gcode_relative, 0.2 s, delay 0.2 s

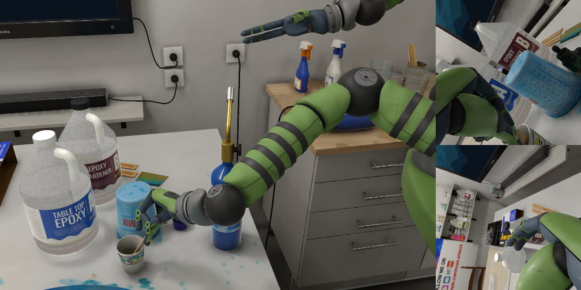R 588 -55 503, 69 73 1, 66 -62 -43, 118, tips 15 -28 141, 23 110 144, 6 110 144. L 836 188 103, 55 6 -83, -63 68 -37, 6, tips 16 -26 147, 15 -62 143, 6 -32 78. Camera 609 837 722, 8 -86 -50, -100 -10 0

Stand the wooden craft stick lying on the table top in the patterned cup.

T2 G91 G1 X-7.5 Y2.7 Z23.5 A0.0 B0.0 C0.0 S20.5
T2 M100 (index) 0.0 1.0 0.0
T2 M100 (middle) 0.8 -0.2 1.1
